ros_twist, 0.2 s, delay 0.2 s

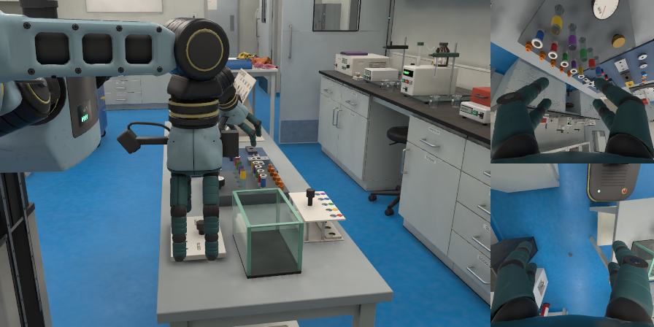R 349 -383 279, 0 0 -100, 0 100 0, 112, tips 19 -66 131, 19 66 131, -19 66 131, -19 -66 131. L 455 378 190, 34 49 -81, -82 57 0, 64, tips 19 39 131, 19 -41 131, -19 -41 131, -19 41 132. Base. Camera 375 -918 540, 6 95 -32, 100 -7 0

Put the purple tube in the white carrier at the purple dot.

right_twist: {linear: {x: 0.000, y: 0.000, z: 0.000}, angular: {x: 0.00, y: 0.00, z: 0.00}}
right_gripper: {position: 0.112}
right_thumb: {thumb_x: 0.000, thumb_y: 0.000, thumb_z: 0.000}
right_index: {index_x: 0.000, index_y: 0.000, index_z: 0.000}
right_middle: {middle_x: 0.000, middle_y: 0.000, middle_z: 0.000}
right_ring: {ring_x: 0.000, ring_y: 0.000, ring_z: 0.000}
left_twist: {linear: {x: -0.002, y: 0.001, z: -0.051}, angular: {x: 0.00, y: 0.00, z: 0.00}}
left_gripper: {position: 0.029}
left_thumb: {thumb_x: 0.000, thumb_y: -0.036, thumb_z: 0.000}
left_index: {index_x: 0.000, index_y: 0.037, index_z: 0.000}
left_middle: {middle_x: 0.000, middle_y: 0.037, middle_z: 0.000}
left_ring: {ring_x: 0.000, ring_y: -0.037, ring_z: 0.000}
cmd_vel: {linear: {x: 0.000, y: 0.000}, angular: {z: 0.00}}
